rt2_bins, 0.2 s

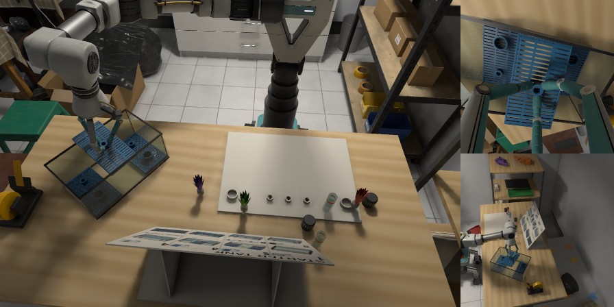R 613 -537 150, 0 -17 -99, 67 -73 12, 15, tips 0 -14 199, 12 7 199, -12 6 199. Base. Camera 1099 -83 795, -61 -10 -79, -14 99 -2

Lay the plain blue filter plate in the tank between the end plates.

0 128 127 104 143 119 128 255 128 128 128 128 128 128 128 128 128 128 128 128
